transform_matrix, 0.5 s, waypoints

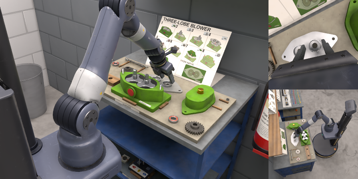R 637 98 64, 49 -3 -87, -6 -100 0, 58. Base. Camera -256 -579 685, 59 61 -53, 72 -70 0
matrix: 0.869 -0.057 0.491 0.637 -0.050 -0.998 -0.027 0.098 0.491 -0.001 -0.871 0.064; gripper: 0.058
base: 0.000 0.000 0.000

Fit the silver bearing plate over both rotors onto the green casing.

matrix: 0.868 -0.056 0.494 0.637 -0.050 -0.998 -0.026 0.098 0.495 -0.002 -0.869 0.042
